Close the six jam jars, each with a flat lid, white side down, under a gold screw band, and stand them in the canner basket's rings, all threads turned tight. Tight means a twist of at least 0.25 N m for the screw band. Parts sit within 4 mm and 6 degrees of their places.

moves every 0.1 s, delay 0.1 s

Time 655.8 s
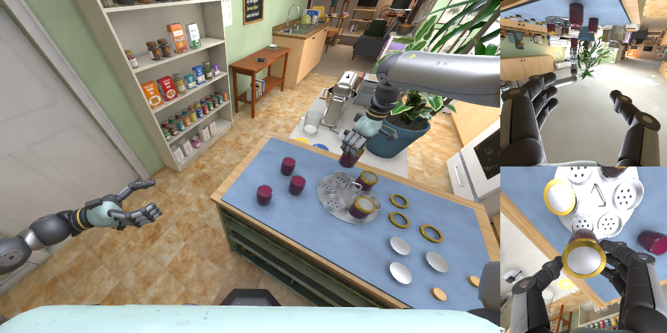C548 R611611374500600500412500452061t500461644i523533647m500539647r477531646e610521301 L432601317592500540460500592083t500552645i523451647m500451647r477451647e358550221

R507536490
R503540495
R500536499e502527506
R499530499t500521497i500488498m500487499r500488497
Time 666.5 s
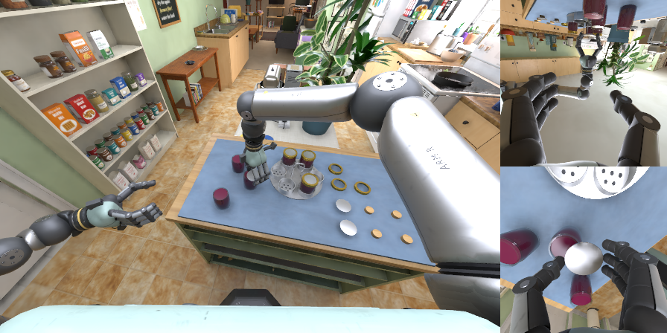C548 R503628360501600498556497417059t500462645i523537647m500538647r477536647e557533319 L433601317592500540460500592083t500552645i523451647m500451647r477451647e359550222

R487499502
R495499500
R499499499
hold
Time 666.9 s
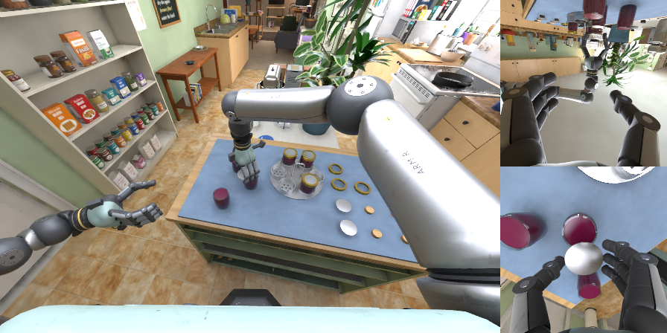C548 R498628361502600498557497418059t500462645i523537647m500538647r477536647e552533319 L433601317592500540460500592083t500552645i523451647m500451647r477451647e359550222

hold
R501499499
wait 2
R502499499
R503499499
hold
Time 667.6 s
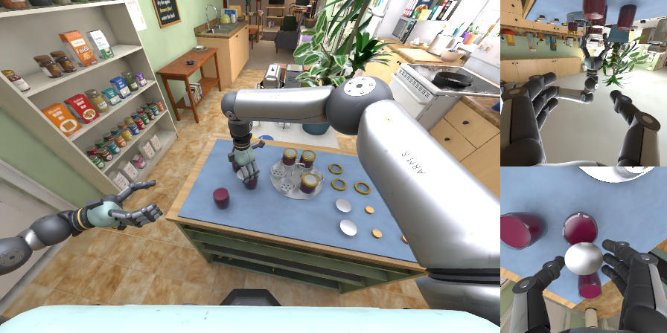C548 R498628361502600498557498418059t500462645i523537647m500538647r477536647e552533319 L433601317592500540460500592083t500552645i523451647m500451647r477451647e359550222

hold
R501499499
hold
R504500501
R509501505
R514504510
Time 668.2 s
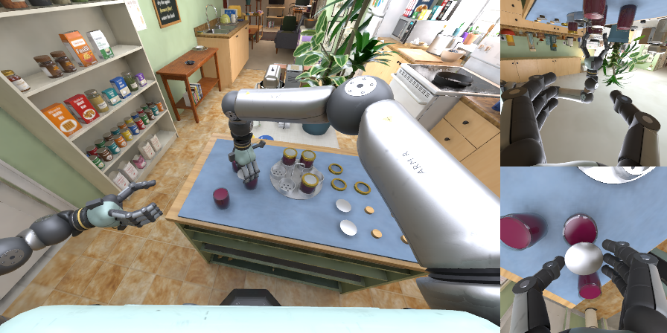C548 R499628362502600498557498418059t500462645i523537647m500538647r477536647e553534319 L433601317592500540460500592083t500552645i523451647m500451647r477451647e359550222

R517508513
R514511510
R508510504
R503507499
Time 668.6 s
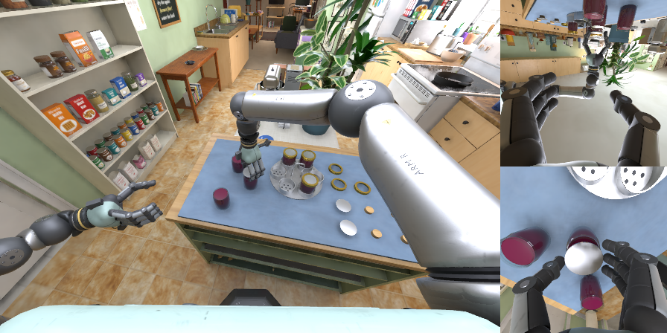C548 R504632367502600498557498418059t500462645i523537647m500538647r477536647e554536319 L433601317592500540460500592083t500552645i523451647m500451647r477451647e359550222

R501503498
R500501498t500501500m500499500
R501501499t500499500m500499500
Ri500501500m500501500r500501500
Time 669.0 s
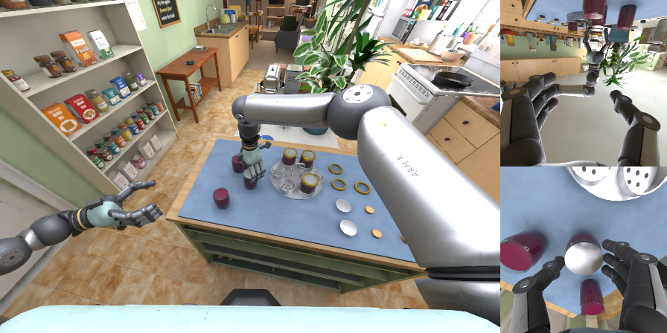C548 R504634367502600498557498418059t500462645i523537647m500538647r477536647e554537319 L433601317592500540460500592083t500552645i523451647m500451647r477451647e359550222

hold
Rt500499500i500502500m500502500r500502500
Rt500498500i500502500m500502500r500502500
Rt500495500i500506500m500505500r500506500
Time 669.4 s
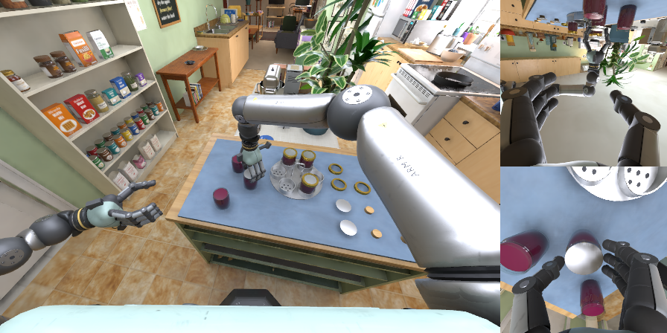C548 R505634367502600498557498418061t500461645i523538647m500539647r477537647e554537319 L433601317592500540460500592083t500552645i523451647m500451647r477451647e359550222

Rt500491500i500509500m500508500r500509500
Rt500491500i500509500m500508500r500509500
Rm500505500
hold
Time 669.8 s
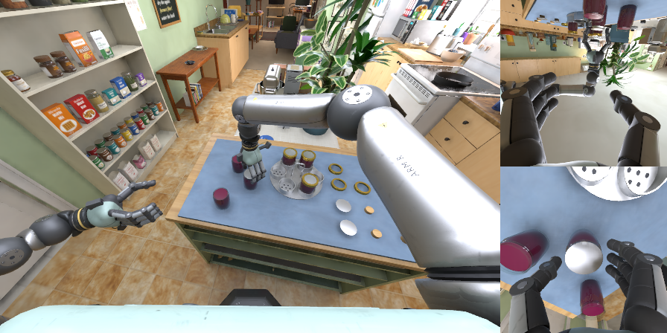C548 R505634367502600498557498418076t500453645i523546647m500547647r477546647e554537319 L433601317592500540460500592083t500552645i523451647m500451647r477451647e359550222

R501497498
R501491498r500501500
R504485499500501500500
R513481499500502500500
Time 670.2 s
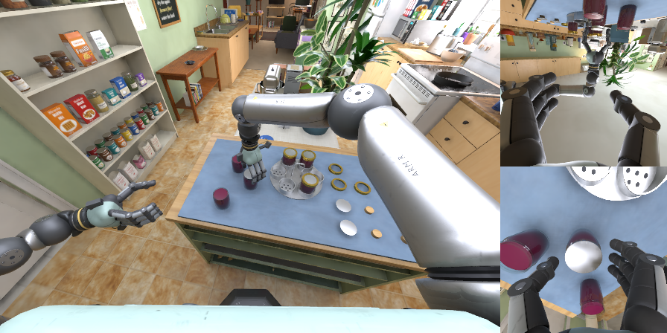C548 R505632367502600498557498418079t500451645i523548647m500548647r477547647e555535319 L433601317592500540460500592083t500552645i523451647m500451647r477451647e359550222

R525482499500502501500
R540486499500503501500
R552489499500504500500e541487496
R556492499500504500500
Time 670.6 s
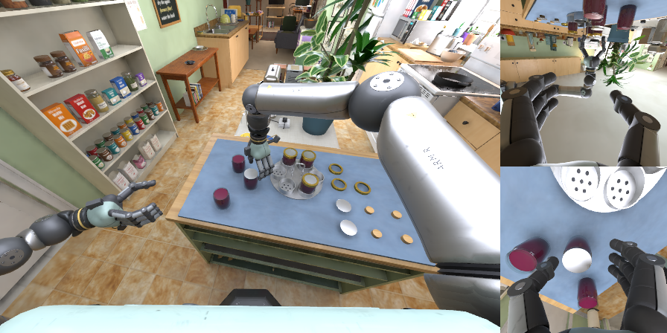C548 R517625367501600499554498416079t500451645i523548647m500548647r477548647e570530318 L433601317592500540460500592083t500552645i523451647m500451647r477451647e359550222

R556494499500504500500
R556496499500505500500
R557497499500505500500
R556498499500504500500
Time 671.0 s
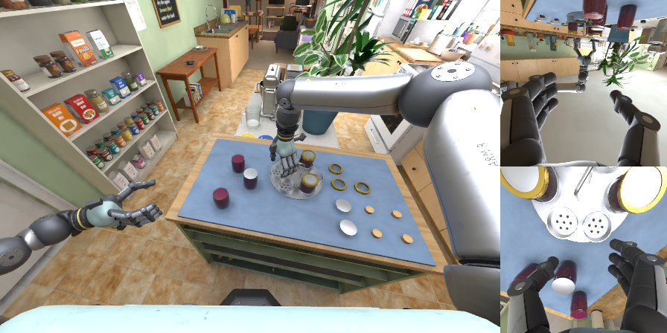C548 R541623367501600499548499412079t500451645i523548647m500548647r477548647e589527313 L432601317592500540460500592083t500552645i523451647m500451647r477451647e359550222

R556499499500504500500
R557500499500504500500
R556501499500504500500
R555502499500504500500
